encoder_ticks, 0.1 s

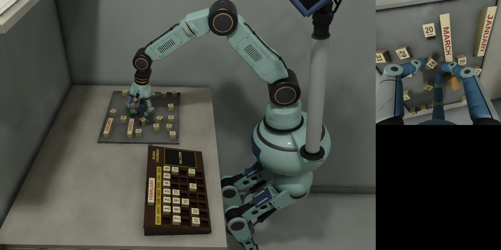R joints 9 28 90 2 44 32, 543 -91 78, 12 -3 -99, 73 -67 11, 30, tips 0 -38 147, 13 8 147, -13 8 147. Torso joints 198. Base. Camera 443 1186 960, -7 -80 -60, -100 7 2
2152,2366,3075,2065,2552,2416,30,0,-38,147,13,8,147,-13,8,147,198,0,0,2048

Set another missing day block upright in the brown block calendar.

2212,2413,2997,2081,2581,2514,30,0,-38,147,13,8,147,-14,8,147,198,0,0,2048
